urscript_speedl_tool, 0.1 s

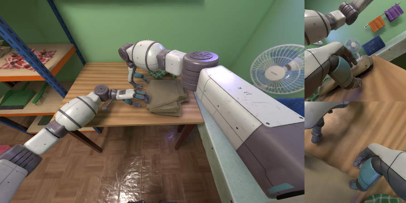R -67 562 612, 72 70 0, -70 72 0, 50, tips 21 23 153, 30 93 154, 6 93 155. L -64 564 433, 71 70 1, -70 71 0, 50, tips 21 -23 153, 30 -93 155, 6 -93 155. Base. Head 0 52. Camera 1384, 0 78 62, 100 0 0

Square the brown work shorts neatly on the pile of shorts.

speedl(in_tool([0.004, -0.013, 0.021, 0.00, 0.00, 0.00]), a=5) # right
rq_move(148) # right
set_thumb([0.000, 0.000, 0.000]) # right
set_index([0.000, 0.000, 0.000]) # right
set_middle([0.000, 0.000, 0.000]) # right
speedl(in_tool([-0.004, -0.011, 0.016, 0.00, 0.00, 0.00]), a=5) # left
rq_move(147) # left
set_thumb([0.000, 0.000, 0.000]) # left
set_index([0.000, 0.000, 0.000]) # left
set_middle([0.000, 0.000, 0.000]) # left
set_base([0.000, 0.000, 0.00])
set_head([0.00, 0.00])
